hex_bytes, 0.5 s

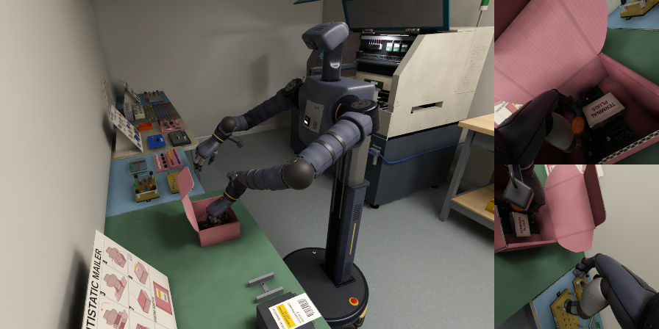R -223 567 1128, -35 89 30, -65 0 -76, 50, tips 15 14 124, 23 79 125, 7 79 125, -10 40 66, -21 39 60. L -159 722 895, -5 100 -2, 94 5 33, 34, tips 15 -20 124, 24 -67 125, 6 -72 126, -10 -42 56, -22 -42 51. Base. Camera 1613, -2 45 89, 100 5 0

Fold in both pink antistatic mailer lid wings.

7CA7DD7C88817758F37C48008008008008008008008008008008008008008008007577F74158137C38157838008447FE7FE7837FF8007B67FE80280484B7FA811833800800800
